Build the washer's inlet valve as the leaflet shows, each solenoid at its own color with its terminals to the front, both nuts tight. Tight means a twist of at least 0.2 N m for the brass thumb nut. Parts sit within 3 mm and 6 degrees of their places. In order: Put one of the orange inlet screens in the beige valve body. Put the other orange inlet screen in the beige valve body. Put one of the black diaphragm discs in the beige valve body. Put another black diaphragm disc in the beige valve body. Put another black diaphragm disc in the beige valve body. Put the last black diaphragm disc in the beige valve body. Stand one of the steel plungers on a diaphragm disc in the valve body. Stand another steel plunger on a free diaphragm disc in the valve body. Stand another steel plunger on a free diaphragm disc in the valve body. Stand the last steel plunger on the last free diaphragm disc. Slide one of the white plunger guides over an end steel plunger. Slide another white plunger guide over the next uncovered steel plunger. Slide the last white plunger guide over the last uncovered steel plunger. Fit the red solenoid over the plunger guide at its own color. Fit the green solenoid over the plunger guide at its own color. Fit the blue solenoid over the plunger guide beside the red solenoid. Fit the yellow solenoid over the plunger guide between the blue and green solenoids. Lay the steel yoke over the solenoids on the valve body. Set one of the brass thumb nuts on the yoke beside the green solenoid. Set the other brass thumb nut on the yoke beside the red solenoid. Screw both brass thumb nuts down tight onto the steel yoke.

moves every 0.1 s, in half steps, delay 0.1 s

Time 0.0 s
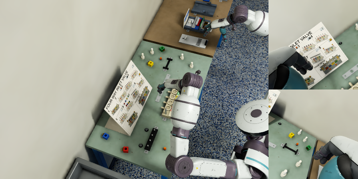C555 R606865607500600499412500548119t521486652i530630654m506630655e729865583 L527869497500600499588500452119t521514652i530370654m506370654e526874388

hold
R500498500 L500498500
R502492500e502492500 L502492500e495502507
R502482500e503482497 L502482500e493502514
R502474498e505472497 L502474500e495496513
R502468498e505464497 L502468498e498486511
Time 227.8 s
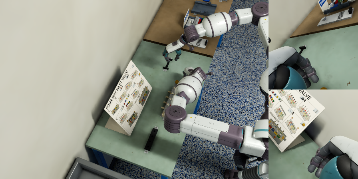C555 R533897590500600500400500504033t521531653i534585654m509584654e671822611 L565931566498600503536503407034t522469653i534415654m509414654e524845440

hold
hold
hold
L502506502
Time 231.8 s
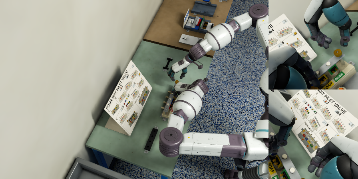C555 R541910557496600500401496488034t521530653i534585654m509585654e668826611 L540911519497600503585504448015t522460653i533427654m508423654e515835399

L415482435498468500500e500488438
L420484438498472500500e501488442
L430492446498480502500e502492448
L445502459498488502500e502498456
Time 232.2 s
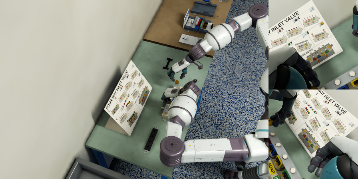C555 R541910557496600499401496488034t521530653i534585654m509585654e668826611 L523908506497600502594504466015t522460653i533427654m508423654e515833386

L466512475
L485520487
L495516497t500484495m500510496
hold
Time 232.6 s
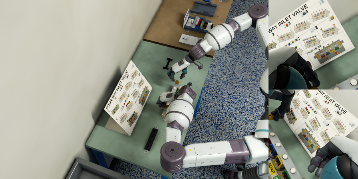C555 R541910557496600499401496488034t521530653i534585654m509585654e668826611 L519911502496600502595504468015t522460653i533427654m508423654e516835383

hold
hold
R502506498 L504502499498500502500
R501510496 L504506499
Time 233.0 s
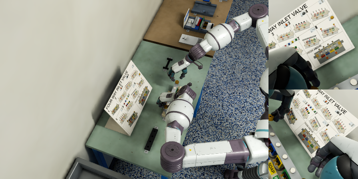C555 R541910557496600499401496488034t521530653i534585654m509585654e668826611 L519911502495600501595505468015t521460653i533427654m509423654e516835383

R500516492 L504508501498500502500
R498520490502500500500 L502508500
R498524490 L500508500
R498524492 L500508500
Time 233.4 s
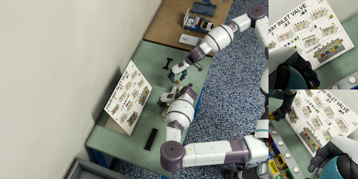C555 R541914555496600500401497487034t521530653i534585654m509585654e666828611 L519913502494600501594506468015t521460653i533427654m509423654e516836384

R499518496 L500508500
R502514500t500502500i500499500m500498500 L500508500
R502510502t500505500i500496500m500495500 L500510500
R500508502t500505500i500496500m500495500 L500514500
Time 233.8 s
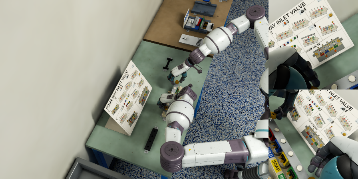C555 R541917555496600500401496487031t521532653i534583654m509583655e665829611 L519915502494600501594506468015t521460653i533427654m509423654e516837384

Rt500505500i500496500m500495500 L500514500
Rt500504500i500496500m500495500 L500512500e501500504
Rt500499500i500496500m500495500 L500510500
Rt500499500i500496500m500495500 L500506500
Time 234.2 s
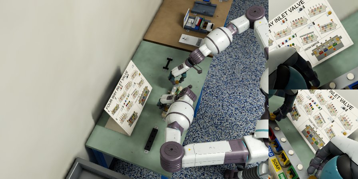C555 R540918555496600500401496488022t521535654i534578654m509577655e665829611 L519917503494600501594506468015t521460653i533427654m509423654e516838385

Ri500495500m500495500
Ri500495500m500500499
Ri500495500 Lt499484495
Ri500495500
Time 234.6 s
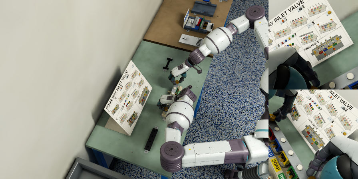C555 R540918555496600500401496488020t521534654i534573655m509576654e665829611 L519917503494600501594506468015t521460653i533427654m509423654e516838385

Rt500505499i499499500m500498500
Rt501511498i499497499m499495499
R502500500500502500500t501516496i498494497m499493498
R500500500500516500500i499493497m499493497 L500502498500512500500t499485496i499506498
R500500498500534500500t501510497i499495498m500494498 L500502498500526498500
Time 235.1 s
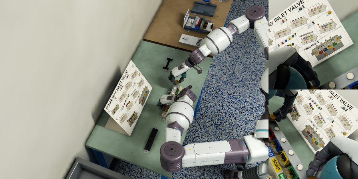C555 R541918555496600500401496489016t522537653i533572655m509575654e665829611 L519917503494600501594506467015t521460653i533427654m509423654e516838384

R502498498500554500500e479510499 L499502496500542498500t499486496i499505498
R500498498500570500500 L497502495500554498500t499487496e507486443
R499498496500580502500t501510498i499494498m500493497 L497502495500560498500
R501498496500580502500t501508498i499495498m500494497e431508487 L495502495502558498500t499490497i500503499m500507497e512480444
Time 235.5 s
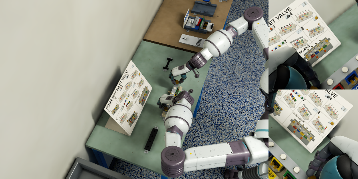C555 R541918555497600501405497530016t521538653i534572655m509576655e658832610 L519917502496600501579504439015t521460653i533427654m509423654e517835374

R501498496500566502500t500503499i500498499m500498499 L495502495502548498500t500496499i500501500m500502499
R501498496502548500500t500499500i500501500m499500500 L495502495502536498500t499500500i500499500m500499500
R502500498502526498500 L495502497502520500500t499500500
R502500498t500498500i500501500m500499499 L495502497502508500500t499500500i500499500m500499500
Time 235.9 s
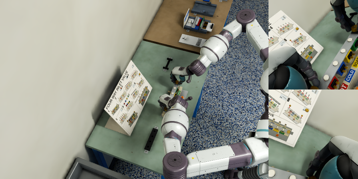C555 R541918555497600502426496567018t521538653i534574655m509578655e648833608 L519917502498600502557503418018t522462653i534425654m509422654e518833368

Ri500501500m500500499 Lt499500500m500499500
Rt500496500i500503500m500502499 Lt499502499i499498499m500497500
Rt500493500i500509500m500507499 Lt499506499i499492500m500493500
Rt500495500i499512499 Lt499507499i499491500m500495500
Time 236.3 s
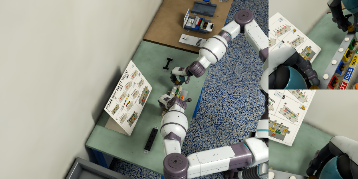C555 R541918555498600503426496568024t521535653i534576655m509580655e647833608 L518918502498600503556504417022t522464653i533423654m509420654e518833367

Ri499507500 Lt500504500
Rt501501500i500502500m500501500 Li501498500
R496500501m500499500 L498500502
R481500504 L481498506t500499500
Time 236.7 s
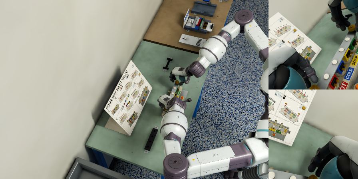C555 R541918555498600503426496568034t521531653i534585654m509586654e647833608 L518918502498600503556504417033t521469653i533415654m509416654e518833367

R463502509e476494493 L464496512
R458502514e473492492 L461496517
R464500521t500502500 L468500524
R478502530 L483502533t501495500
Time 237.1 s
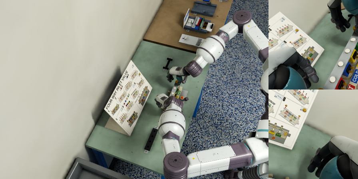C555 R534918556498600503426497568037t523528653i534585654m509585654e642832606 L512917504498600503556504417037t520473653i534415654m509416654e518832370

R491502539t497506500 L499500539t503494500e492496537
R509502541 L516498535t504493500
R525502535t492505499 L531500528t507494500
R536502523t489501499e539498509 L540498513t508498500
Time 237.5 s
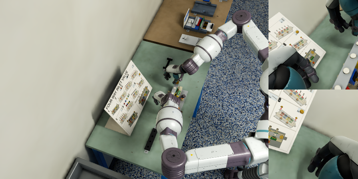C555 R532918562498600502427497568028t528536653i534585654m509585654e646833608 L511917510498600503556504417028t517464652i534415654m509416654e517832376

R542502505t491496500e535496508 L542500496t508503501
R538500485t494493501 L532500478t505507501
R526502471t498493501 L521504466t502508501
R505498466t503497500 L500500465t499506501
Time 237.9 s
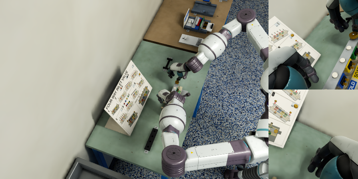C555 R540918563497600502427496568031t517534653i534585654m509585654e651833609 L519917509498600503556504417028t526464653i534415654m509416654e517833374

R490500467t504499500 L485502469t496505501
R478502474t505500500 L472504478t495502500
R470502484t505503500 L465502490t494500500
R465502500t505504500e469494491 L464502506t494497499e499490506
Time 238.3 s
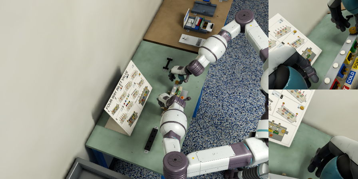C555 R538918556498600503426496567037t519527653i534585654m509585654e645833607 L516917503498600503556504417037t525473654i534415654m509416654e518833368

R464502514t504506499e480492494 L468502520t496495499
R474500529t502508499 L483500533t498493499
R488502538t500509499 L499500539t501494499
R507500541t498507499 L516498535
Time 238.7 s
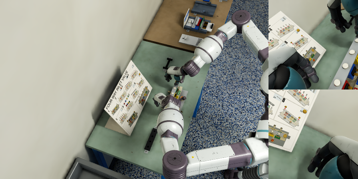C555 R532918558498600503426497568034t526530653i534585654m509585654e643832607 L510918507498600503556504417035t516471653i534415654m509416654e517832373

R522500534t495504499 L529498528t506495500
R535500519t493500500 L540500511t508498500
R540502505t493496501 L540502497t509503501
R536502488t494493501e520498506 L532502478t507507502e503500485
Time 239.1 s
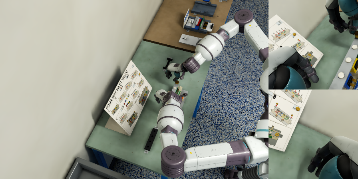C555 R536918564497600502427496568023t523541651i534585654m509585654e650833609 L515917512498600503555504417024t520460651i534415654m509416654e517833376

R525502474t496490502 L519502467t503509502
R508500463t499490502 L500500463t500508502
R491500463t501493501 L486502466t497507501
R477500472 L472502476t495505501
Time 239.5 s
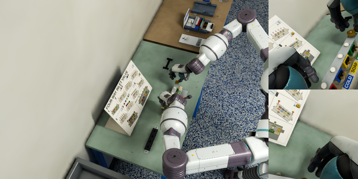C555 R540918559497600503426496568034t517530653i534585654m509585654e648833608 L519917506498600503556504417032t528468653i534415654m509416654e518833370

R468502485t503499500 L465502490t494502500
R466502502t503502500 L465500508t495499500
R469502515t503505500e482494494 L470502521t496496499e497492521
R478502530t502507499 L485500532t498495499
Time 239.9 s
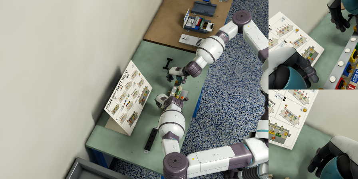C555 R534918556498600503426497568040t522525654i534585654m509585654e642833606 L512917504498600503556504417038t520474654i534415654m509416654e518832370

R492500537t499509499 L498500537t501494499
R509502539t497509499 L516502533t504494499
R523502536t493507499 L529500526t505496500
R536502523t489503499 L540498513t508497500
